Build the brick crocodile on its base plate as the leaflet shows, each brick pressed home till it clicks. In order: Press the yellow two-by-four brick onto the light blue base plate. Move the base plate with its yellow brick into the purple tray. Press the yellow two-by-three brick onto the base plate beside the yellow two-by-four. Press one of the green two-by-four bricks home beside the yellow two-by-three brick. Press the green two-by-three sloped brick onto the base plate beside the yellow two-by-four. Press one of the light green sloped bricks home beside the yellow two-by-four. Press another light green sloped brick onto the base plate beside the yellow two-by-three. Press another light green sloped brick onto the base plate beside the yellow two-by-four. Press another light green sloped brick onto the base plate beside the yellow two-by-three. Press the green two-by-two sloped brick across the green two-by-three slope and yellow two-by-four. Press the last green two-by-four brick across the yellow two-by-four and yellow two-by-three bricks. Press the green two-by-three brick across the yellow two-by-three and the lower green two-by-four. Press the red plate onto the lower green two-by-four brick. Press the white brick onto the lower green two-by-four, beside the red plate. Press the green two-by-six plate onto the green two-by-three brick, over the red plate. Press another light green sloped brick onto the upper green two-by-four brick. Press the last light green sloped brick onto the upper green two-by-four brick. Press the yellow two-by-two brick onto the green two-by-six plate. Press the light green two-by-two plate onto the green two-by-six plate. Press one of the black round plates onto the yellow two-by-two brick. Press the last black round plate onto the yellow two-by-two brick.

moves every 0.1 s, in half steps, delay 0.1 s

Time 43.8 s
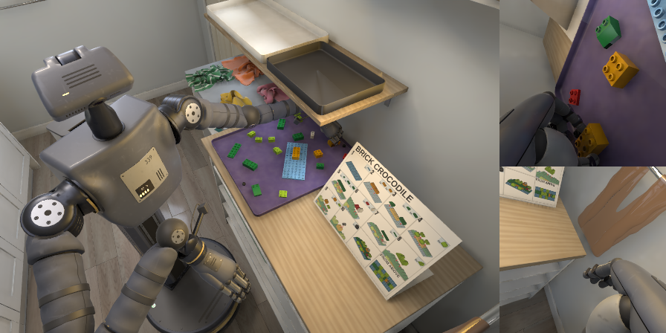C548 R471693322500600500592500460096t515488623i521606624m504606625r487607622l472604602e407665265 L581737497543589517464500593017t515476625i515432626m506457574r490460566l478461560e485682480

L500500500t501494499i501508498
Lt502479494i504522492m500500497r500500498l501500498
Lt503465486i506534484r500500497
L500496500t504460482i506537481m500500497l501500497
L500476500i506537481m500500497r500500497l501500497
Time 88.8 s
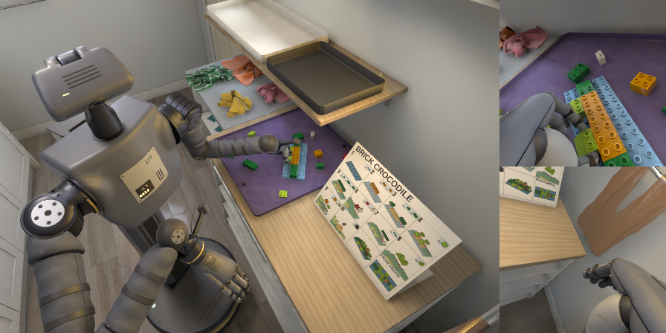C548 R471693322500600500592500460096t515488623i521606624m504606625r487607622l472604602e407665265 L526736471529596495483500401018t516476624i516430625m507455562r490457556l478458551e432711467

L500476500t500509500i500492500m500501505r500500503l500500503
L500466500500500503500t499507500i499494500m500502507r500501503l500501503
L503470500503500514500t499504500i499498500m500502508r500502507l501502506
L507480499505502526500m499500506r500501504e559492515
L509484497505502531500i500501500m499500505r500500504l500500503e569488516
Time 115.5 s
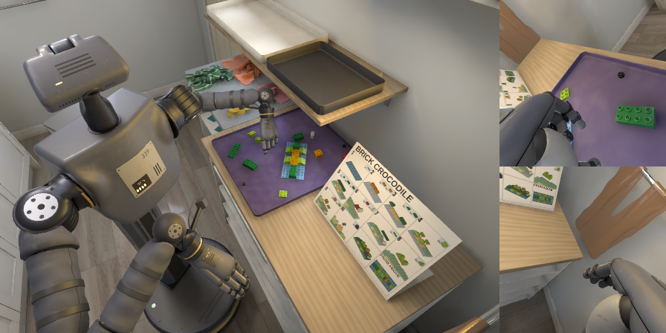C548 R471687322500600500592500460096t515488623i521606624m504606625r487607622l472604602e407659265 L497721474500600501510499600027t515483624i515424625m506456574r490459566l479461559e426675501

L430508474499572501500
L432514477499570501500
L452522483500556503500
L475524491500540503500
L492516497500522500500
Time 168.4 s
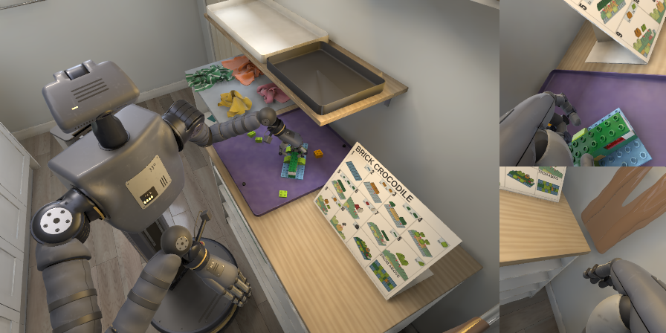C548 R471701322500600500592500460096t515488623i521606624m504606625r487607622l472604602e407672265 L527721465501600500402501521025t516481606i517425608m506456570r490459562l478460556e432707485

L443490581500496500500t500501500r500500502l500500502
L440500584r500500502
L440502584501496501500
L440502584r500500501l501500501
L440502584500496500500r500501501e448486495
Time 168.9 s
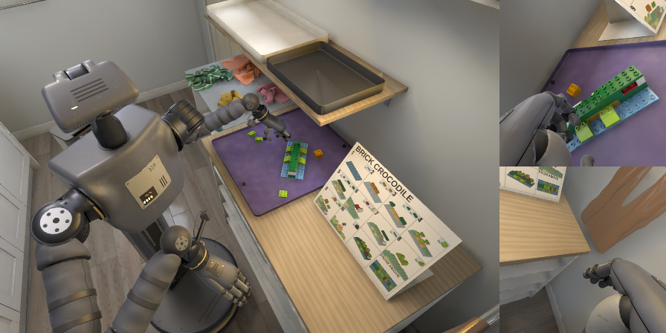C548 R471701322500600500592500460096t515488623i521606624m504606625r487607622l472604602e407672265 L512720485501600500402501518026t517481606i516425608m506456574r490459565l478460558e418704486

L438502586e453488492
L440506584500496500500r500501501l500501501
L446524576501496501500
L454544565
L471552539500498500500
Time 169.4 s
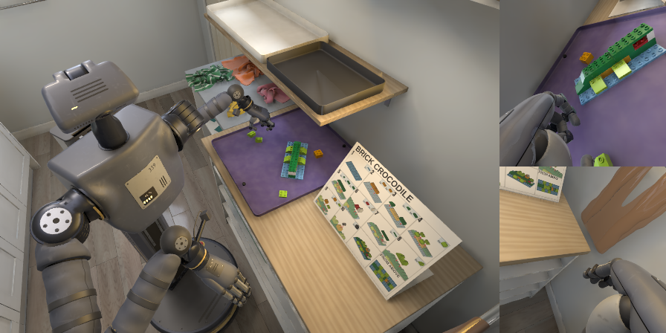C548 R471701322500600500592500460096t515488623i521606624m504606625r487607622l472604602e407673265 L495725508501600500401501515026t517482606i516425608m506456574r490460566l478461560e404701483

L489546517500498500500
L499528504
L500510500
hold
hold
L500518500500498500500
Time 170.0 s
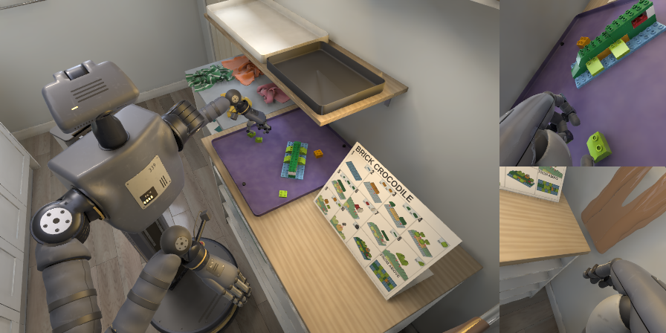C548 R471701322500600500592500460096t515488623i521606624m504606625r487607622l472604602e407673265 L494732510501600500401501514026t517482606i516425608m506456574r490460566l478461560e403702480

L500538500
L499542499
L500536500t500497500i500504500
L500524500t500496500i500505500
L500514500
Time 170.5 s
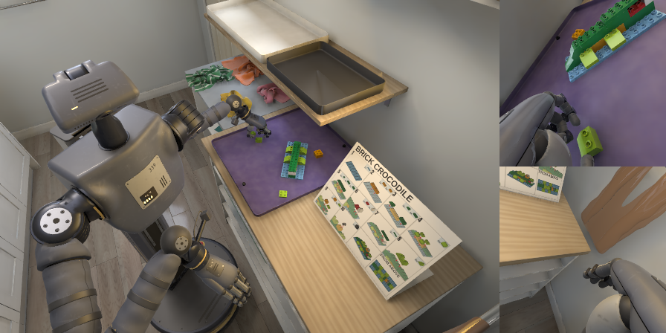C548 R471701322500600500592500460096t515488623i521606624m504606625r487607622l472604602e407673265 L494740510501600500401501513024t516480606i516427608m506456574r490460566l478461560e403704477

L500506500i501505500
Lt501498500i501505500
Li501505500
Lt500499500i499500500
Lt500493498i501507497m500500499r500500499l501500499
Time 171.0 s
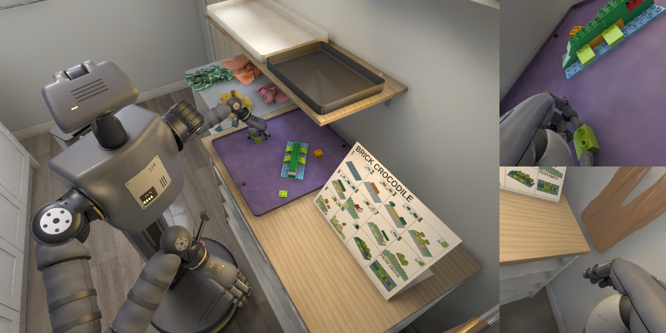C548 R471701322500600500592500460096t515488623i521606624m504606625r487607622l472604602e407673265 L494741510501600500401501513017t517477606i518433608m506456574r490460566l478461560e403705477

Lt501484495i503514493m500500497r500500497l501500497
L500496500t502479491i504520488
L499476499m500500497r500500497l501500497
L503450497t502478491i502522488m500500497r500500497l501500497
L513428487500502500500m500500497e510486524
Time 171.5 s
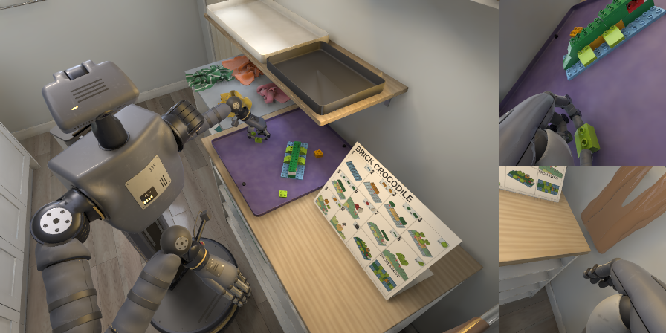C548 R471701322500600500592500460096t515488623i521606624m504606625r487607622l472604602e407673265 L494739510501600500401501513015t517475606i522433608m506456571r490460563l479461557e403704478

L527420476t502478490m500500497r500500497l500500498
L550442457499504501500m500500497r500499497l500500498
L567472440499506501500
L577490430500506500500i502522486m500500497r500499498l500499498
L578496429500506500500
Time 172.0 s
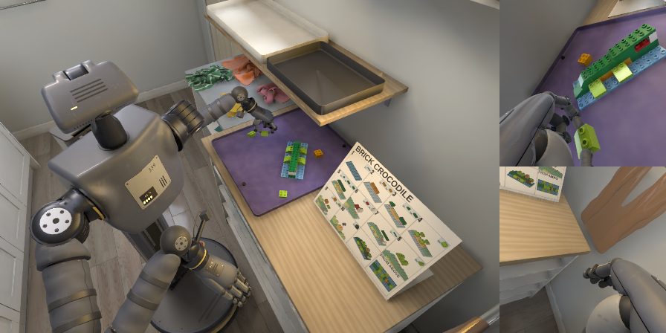C548 R471701322500600500592500460096t515488623i521606624m504606625r487607622l472604602e407673265 L504724501500600500401501516015t517475607i520433609m506456566r490460559l479461553e410702485

L578498429500506500500
L577500430i503522487m500499498r500499499l500499499
L577502430500504500500
L574504433500506500500e574512498
L558508448r499499499l500499499
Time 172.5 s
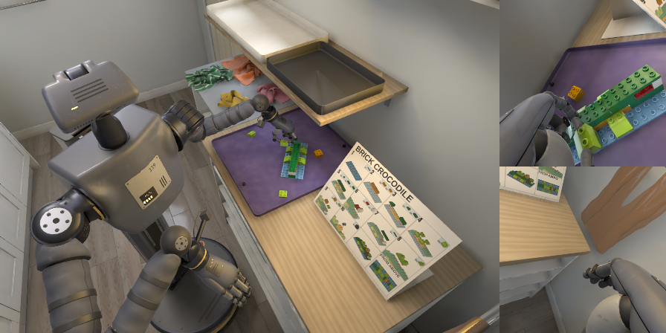C548 R471701322500600500592500460096t515488623i521606624m504606625r487607622l472604602e407673265 L527724481500600500402500521016t518475607i518433608m506455563r490459557l478459551e432705488

L539512465500502497500
L517508483
L504502496
hold
hold
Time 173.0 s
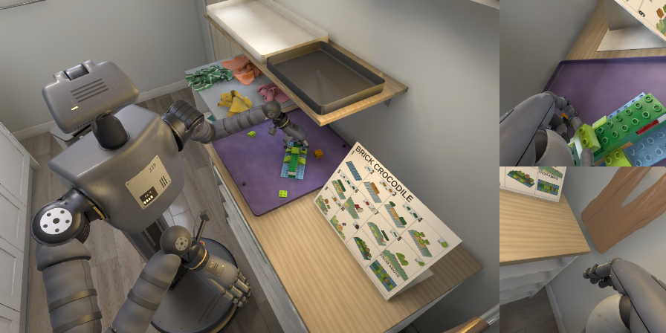C548 R471701322500600500592500460096t515488623i521606624m504606625r487607622l472604602e407673265 L534726474501600500403501523016t518475607i518433608m506455563r490458556l478458551e437706487

L500504503500502500500
L501510504
L501514504500502500500
L500514500
L500510497
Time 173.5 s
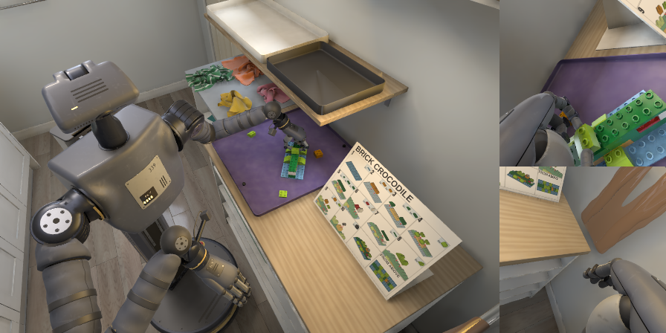C548 R471701322500600500592500460096t515488623i521606624m504606625r487607622l472604602e407673265 L534728475501600500403501524016t518475607i518433608m506455563r490458556l478458551e437706486

L500506497
L501504496
hold
L499502499
L493502501
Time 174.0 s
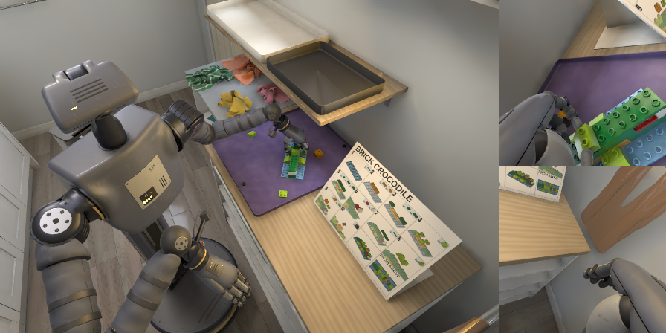C548 R471701322500600500592500460096t515488623i521606624m504606625r487607622l472604602e407673265 L535729474501600500403501524016t518475607i518433608m506455563r490458556l478458551e436707486

L499502501
L504502501
L504504501
L499506501
L497514500499500499500
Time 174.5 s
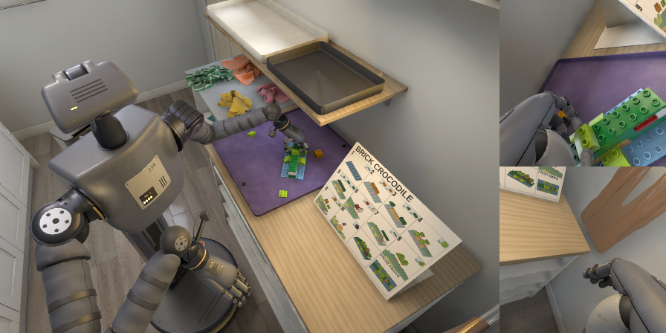C548 R471701322500600500592500460096t515488623i521606624m504606625r487607622l472604602e407673265 L535729474501600500403501524016t518475607i518433608m506455563r490458556l478458551e436707486

L499522501
L499526501501500504500
L499526501503500511500
L499526501501500507500
L499526501499500499500
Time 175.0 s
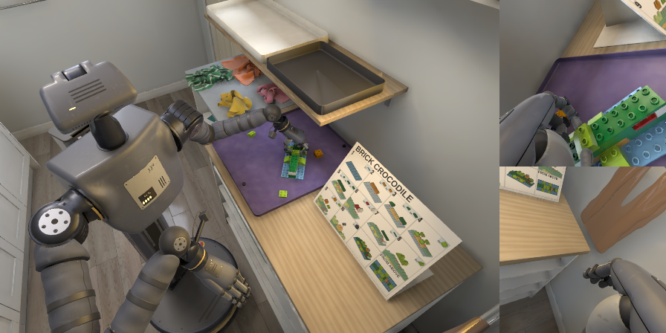C548 R470701322500600500592500460096t515488623i521606624m504606625r487607622l472604602e407673265 L534730474499600501403499524016t518475606i518433608m506455563r490458556l478458551e437706486

hold
hold
hold
L499522501
L499520501t500483494i502518492r500499500
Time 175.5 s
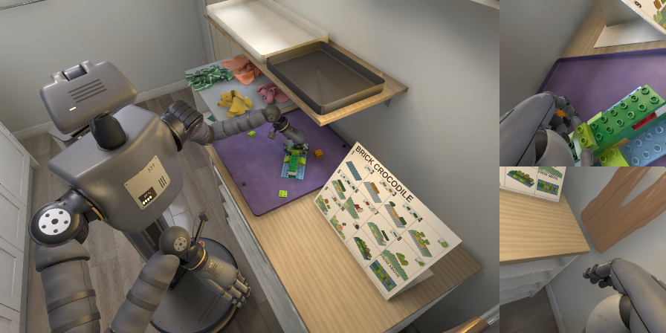C548 R470701322500600500592500460096t515488623i521606624m504606625r487607622l472604602e407673265 L534731474502600500403502524016t518475606i518433607m506455563r490458556l478458551e436707485

L499508501t500494498i500507498
L499498501t500501500i501500500r500501500
L500496503t501503500i501498500r500501500
L499496501t500504500i500497500
L497494500t500505500i500496500
